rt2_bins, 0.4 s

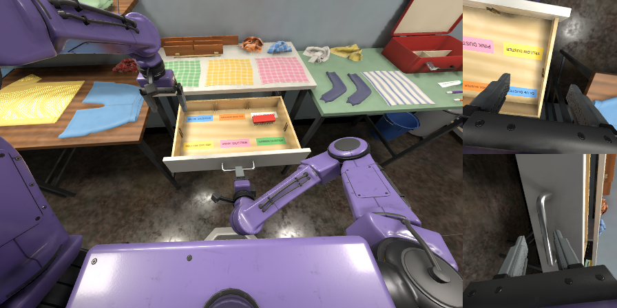R 369 -40 37, 87 3 -50, 50 3 87, 44. L 551 203 225, 0 0 -100, 0 100 0, 94. Base. Camera 119 -2 599, 53 -2 -85, -3 -100 0

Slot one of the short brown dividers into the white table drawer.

0 119 128 135 123 170 131 128 128 128 128 128 128 128 0 128 128 128
